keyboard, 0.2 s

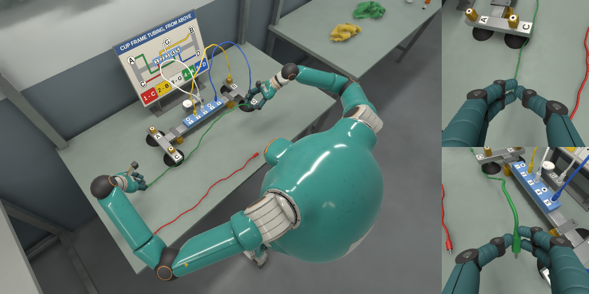R 141 887 790, -66 75 -11, -27 -10 96, 6, tips 0 -11 142, 12 11 145, -12 13 145. L -303 888 401, 14 86 48, 83 16 -53, 0, tips 0 7 145, 12 -5 146, -12 -5 146. Base. Camera 1040, 1 85 53, 100 -1 0

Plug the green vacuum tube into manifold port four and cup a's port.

R> x6 L> a2 f12 w5 k5 e5 j2 z22 thumb 0 7 0 index 0 -8 0 middle 0 -9 0
